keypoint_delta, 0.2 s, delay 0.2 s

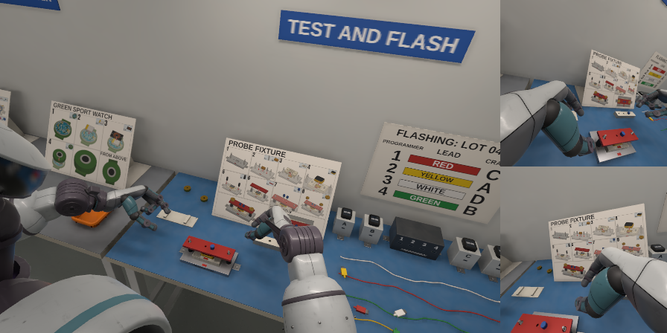R 42 715 647, -61 74 29, 42 0 91, 13, tips 22 35 153, 23 81 155, 9 54 93. L -260 727 698, 75 61 -26, -33 0 -94, 35, tips 22 -20 153, 21 -96 155, 9 -54 93. Camera 858, 3 59 81, 100 -4 0

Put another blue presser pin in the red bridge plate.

R591518505500500510510500515t500500500i500500500m500500499 L500500500502500505499500496t500500500i500500500m500499500
